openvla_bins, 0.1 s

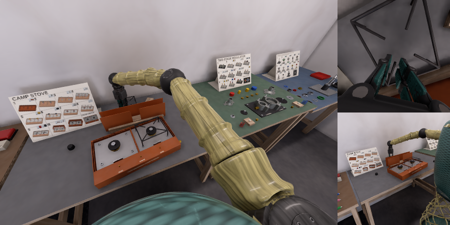R -358 -52 985, 0 74 67, 95 22 -23, 21. Base. Head -18 43. Camera 692, 0 -74 -68

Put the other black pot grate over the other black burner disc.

128 128 129 130 128 128 0 128 128 128 128 128
